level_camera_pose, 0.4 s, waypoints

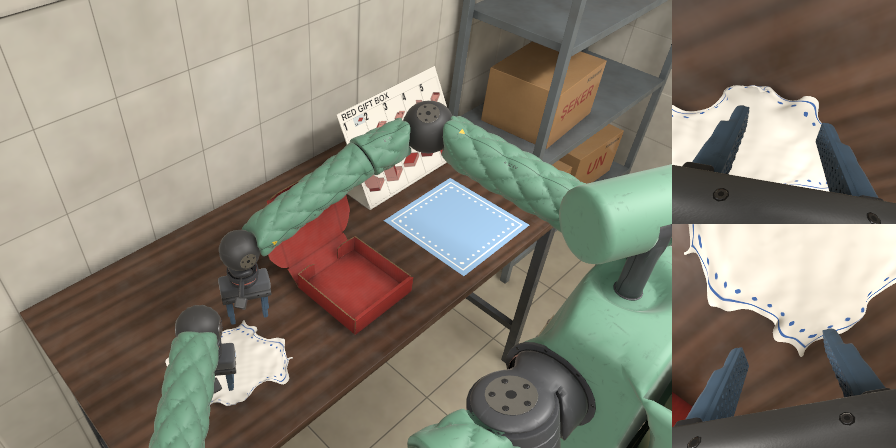R -210 1139 926, 0 100 -3, -96 -1 -28, 66. L -264 1136 731, -1 100 4, -99 0 -13, 60. Base. Camera 1214, 0 68 74, 100 0 0
R447785482500600497404499472066 L434784433499600504401500487060 B500500500

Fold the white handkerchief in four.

R441792482500600499401500485057 L440791437500600501408500461048
